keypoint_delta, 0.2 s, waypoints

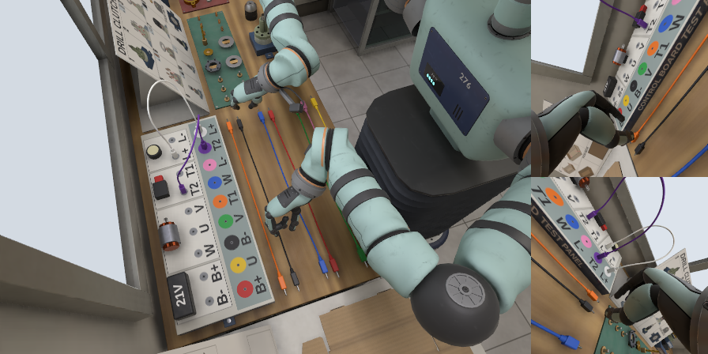R -71 648 524, -15 95 28, -98 -11 -16, 11, tips 13 23 105, 13 56 105, 5 37 63. L 19 653 209, 9 92 -38, 94 5 35, 11, tips 13 -23 105, 13 -56 105, 5 -37 62. Base. Camera 746, -3 89 45, 100 3 0

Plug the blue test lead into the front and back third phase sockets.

R514518493500487533492488527t500500500i500500500m500500500 L513513498505490482514491486t500500500i499500500m500500499 B500500500
